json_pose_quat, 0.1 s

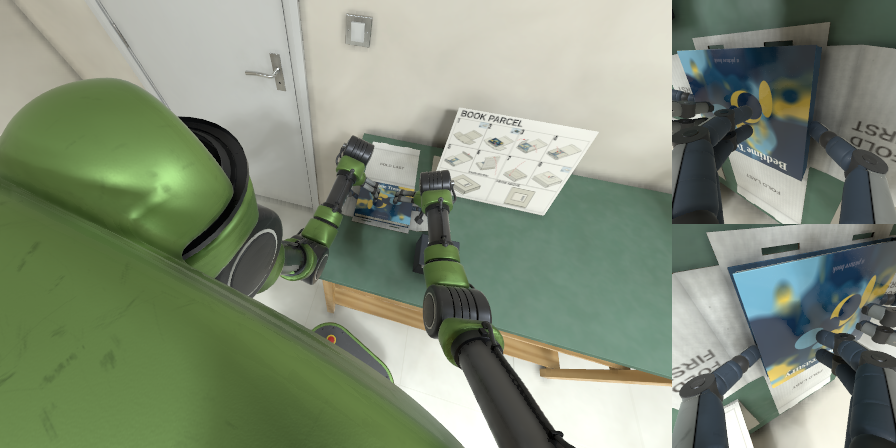R 640 181 41, 12 53 -84, -40 80 45, 60, tips 0 -34 145, 12 43 146, -12 43 146. L 571 321 40, 25 -38 -89, -30 84 -44, 60, tips 0 35 145, 12 -42 147, -12 -42 147. Base. Camera 86 45 809, 37 32 -87, 65 -76 0
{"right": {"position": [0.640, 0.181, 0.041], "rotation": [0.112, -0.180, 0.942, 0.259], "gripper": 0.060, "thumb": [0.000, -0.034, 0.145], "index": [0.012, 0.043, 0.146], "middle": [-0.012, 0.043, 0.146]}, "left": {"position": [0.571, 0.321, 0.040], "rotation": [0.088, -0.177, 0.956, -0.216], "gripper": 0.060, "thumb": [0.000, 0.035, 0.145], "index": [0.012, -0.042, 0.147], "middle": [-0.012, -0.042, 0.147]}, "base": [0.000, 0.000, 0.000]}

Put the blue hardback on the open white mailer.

{"right": {"position": [0.642, 0.179, 0.044], "rotation": [0.111, -0.182, 0.940, 0.267], "gripper": 0.039, "thumb": [0.000, -0.018, 0.142]}, "left": {"position": [0.569, 0.326, 0.043], "rotation": [0.091, -0.173, 0.955, -0.223], "gripper": 0.044, "thumb": [0.000, 0.019, 0.142], "index": [0.012, -0.043, 0.147], "middle": [-0.012, -0.043, 0.147]}}
